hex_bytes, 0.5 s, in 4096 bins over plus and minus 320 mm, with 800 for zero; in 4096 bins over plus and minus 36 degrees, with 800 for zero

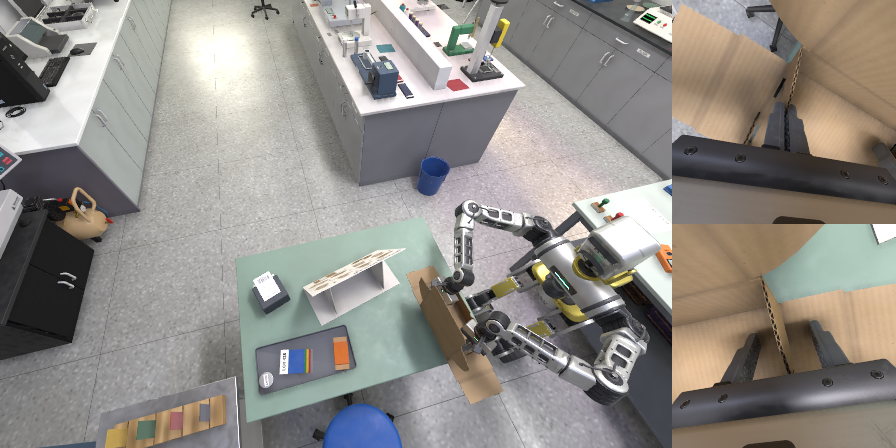R 394 1223 408, -42 90 -15, -32 1 95, 61. L 475 1180 212, -27 94 -20, -57 1 82, 3. Base. Camera 1241, -1 83 55, 100 1 0

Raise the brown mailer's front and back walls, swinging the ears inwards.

8008057FF7EB7E8822D02800800800800800800F7C800800800
